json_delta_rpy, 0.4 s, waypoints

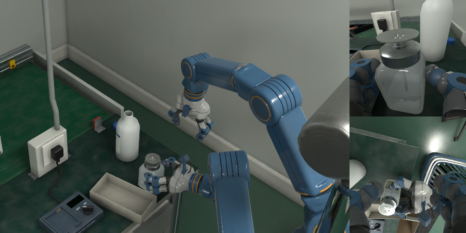R 532 -260 191, 0 0 -100, -99 -17 0, 66, tips 0 -45 115, 15 44 117, -16 44 117. L 547 -145 66, 96 25 -14, 25 -97 -3, 55, tips 0 32 115, 15 -45 117, -16 -46 117. Camera -183 787 1303, 45 -61 -65, -76 -65 8

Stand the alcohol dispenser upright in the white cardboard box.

{"right": {"position": {"x": -0.7, "y": -2.3, "z": 1.2}, "rotation": {"roll": -0.1, "pitch": 0.0, "yaw": 0.0}, "grip": 0.58, "thumb": {"thumb_x": 0.0, "thumb_y": -0.9, "thumb_z": 0.0}, "index": {"index_x": 0.1, "index_y": 0.3, "index_z": 0.0}, "middle": {"middle_x": -0.1, "middle_y": -0.3, "middle_z": 0.0}}, "left": {"position": {"x": -0.2, "y": -0.1, "z": -0.1}, "rotation": {"roll": -0.1, "pitch": 0.0, "yaw": 0.0}, "grip": 0.35, "thumb": {"thumb_x": 0.0, "thumb_y": -19.7, "thumb_z": -8.9}, "index": {"index_x": -0.8, "index_y": 18.5, "index_z": -3.7}, "middle": {"middle_x": 0.4, "middle_y": 18.4, "middle_z": -2.9}}}
